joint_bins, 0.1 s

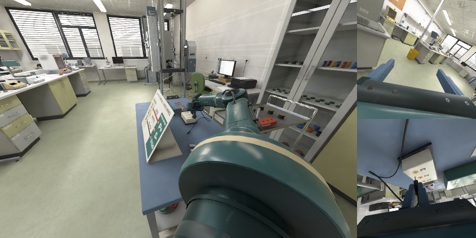R joints -52 99 24 50 -89 31 -148, 408 -840 100, 41 -56 -72, 82 58 1, 10. L joints -26 15 66 144 -109 54 1, 323 462 241, 99 11 -7, 13 -94 31, 110. Torso joints 390. Base. Head -59 29. Camera 76 -78 495, 45 -75 -49, -86 -52 0

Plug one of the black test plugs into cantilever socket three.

130 127 127 130 125 129 130 0 128 128 128 128 128 128 128 255 128 128 128 128 128 128
